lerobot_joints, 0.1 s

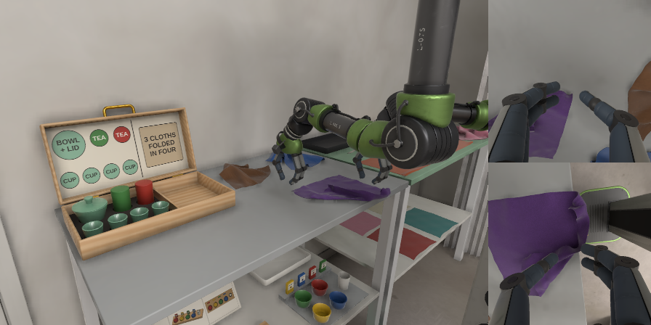R joints -56 -22 119 -34 -75 -120, 286 -24 927, 0 0 -100, -100 2 0, 34, tips 0 -26 146, 12 25 146, -12 25 147. L joints -12 -10 107 -15 -59 -157, 462 163 915, 0 0 -100, 99 13 0, 29, tips 0 23 145, 12 -22 146, -12 -23 146. Torso joints 768. Base. Camera -204 841 1290, 76 -57 -32, -60 -80 -1
{"right_j1.pos": -55.9, "right_j2.pos": -22.0, "right_j3.pos": 118.7, "right_j4.pos": -34.1, "right_j5.pos": -74.8, "right_j6.pos": -120.0, "right_grip.pos": 27, "right_thumb_x.pos": 0.0, "right_thumb_y.pos": -26.0, "right_thumb_z.pos": 145.7, "right_index_x.pos": 11.5, "right_index_y.pos": 25.1, "right_index_z.pos": 146.5, "right_middle_x.pos": -11.5, "right_middle_y.pos": 24.8, "right_middle_z.pos": 146.6, "left_j1.pos": -12.1, "left_j2.pos": -9.8, "left_j3.pos": 106.9, "left_j4.pos": -14.6, "left_j5.pos": -59.5, "left_j6.pos": -156.9, "left_grip.pos": 23, "left_thumb_x.pos": 0.0, "left_thumb_y.pos": 23.5, "left_thumb_z.pos": 144.9, "left_index_x.pos": 11.5, "left_index_y.pos": -22.4, "left_index_z.pos": 146.1, "left_middle_x.pos": -11.5, "left_middle_y.pos": -22.8, "left_middle_z.pos": 145.9, "t1.pos": 767.7, "forward.pos": 0.0, "left.pos": 0.0, "turn_left.pos": 0.0}

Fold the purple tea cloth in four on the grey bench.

{"right_j1.pos": -49.9, "right_j2.pos": -21.5, "right_j3.pos": 120.6, "right_j4.pos": -31.6, "right_j5.pos": -73.8, "right_j6.pos": -126.5, "right_grip.pos": 27, "right_thumb_x.pos": 0.0, "right_thumb_y.pos": -26.2, "right_thumb_z.pos": 145.5, "right_index_x.pos": 11.5, "right_index_y.pos": 25.7, "right_index_z.pos": 146.6, "right_middle_x.pos": -11.5, "right_middle_y.pos": 25.2, "right_middle_z.pos": 146.5, "left_j1.pos": -13.3, "left_j2.pos": -9.7, "left_j3.pos": 106.7, "left_j4.pos": -14.4, "left_j5.pos": -59.9, "left_j6.pos": -157.2, "left_grip.pos": 26, "left_thumb_x.pos": 0.0, "left_thumb_y.pos": 25.8, "left_thumb_z.pos": 145.0, "left_index_x.pos": 11.5, "left_index_y.pos": -25.0, "left_index_z.pos": 146.2, "left_middle_x.pos": -11.5, "left_middle_y.pos": -24.4, "left_middle_z.pos": 146.1, "t1.pos": 767.7, "forward.pos": 0.0, "left.pos": -0.1, "turn_left.pos": 0.0}
